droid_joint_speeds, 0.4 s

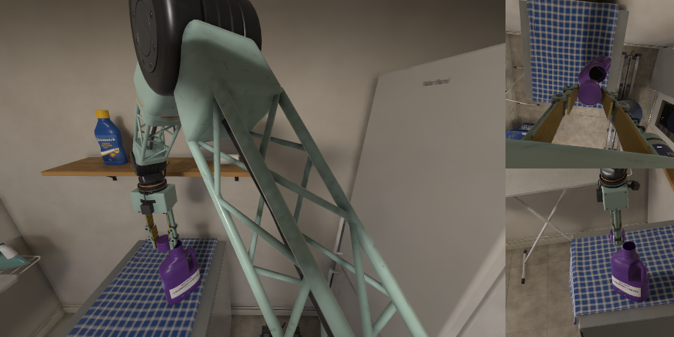R joints -44 34 92 1 53 -134, 610 565 342, 0 2 -100, -5 -100 -2, 57. Torso joints 229. Camera 73 209 850, 94 0 -34, 0 -100 0

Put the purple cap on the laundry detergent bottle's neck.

[0.03, -0.03, 0.05, 0.00, -0.03, -0.10, 0.73, 0.000]
